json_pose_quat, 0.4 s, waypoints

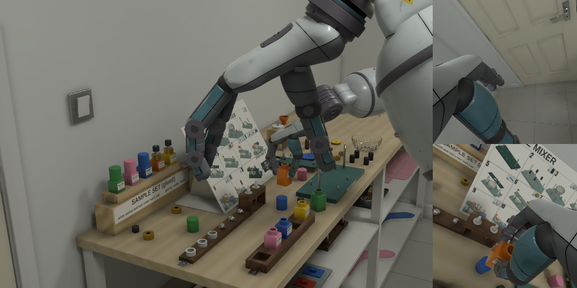R 583 -569 132, 1 0 -100, 82 -58 1, 30, tips 22 32 153, 33 83 154, 9 82 154. L 698 398 517, 0 0 -100, -100 0 0, 119, tips 21 14 152, 30 -130 154, 6 -130 154. Base. Camera 731 994 733, 4 -95 -31, -100 -3 -3
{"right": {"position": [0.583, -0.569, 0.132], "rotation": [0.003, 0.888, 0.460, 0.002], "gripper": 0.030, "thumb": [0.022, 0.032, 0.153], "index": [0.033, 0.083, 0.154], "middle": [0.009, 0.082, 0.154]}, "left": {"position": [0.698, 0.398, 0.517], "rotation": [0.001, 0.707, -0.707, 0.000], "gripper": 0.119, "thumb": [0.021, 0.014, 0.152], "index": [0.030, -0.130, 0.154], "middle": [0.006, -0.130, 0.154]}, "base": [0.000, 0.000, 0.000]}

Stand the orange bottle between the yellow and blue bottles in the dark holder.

{"right": {"position": [0.576, -0.450, 0.146], "rotation": [-0.001, 0.871, 0.491, -0.001], "gripper": 0.016, "thumb": [0.025, 0.064, 0.141], "index": [0.031, 0.066, 0.149], "middle": [0.008, 0.066, 0.148]}, "left": {"position": [0.698, 0.397, 0.518], "rotation": [0.000, 0.707, -0.707, 0.000]}}
